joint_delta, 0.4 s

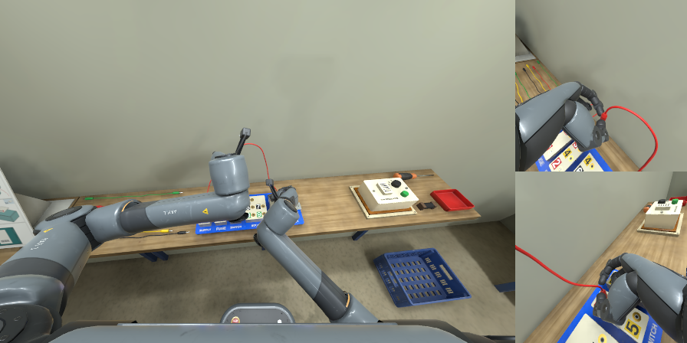R joints -2 13 -44 113 -34 -78 130, 515 -74 70, 58 42 -70, 42 -89 -18, 5, tips 17 31 107, 25 62 108, 6 43 73, -13 41 65. L joints 43 44 -61 133 10 -108 158, 528 69 230, 60 -40 -70, -42 -90 16, 0, tips 17 -35 109, 25 -56 109, 6 -46 63, -14 -43 56. Torso joints 722. Base. Head 0 48. Camera 129 0 625, 67 0 -74, 0 -100 0

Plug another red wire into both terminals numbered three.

R471526500596504454466502t500499500i500502501m500501502r500499501 L480501508514485494491500t504487493i499513490m500500500r500500500 B500500500
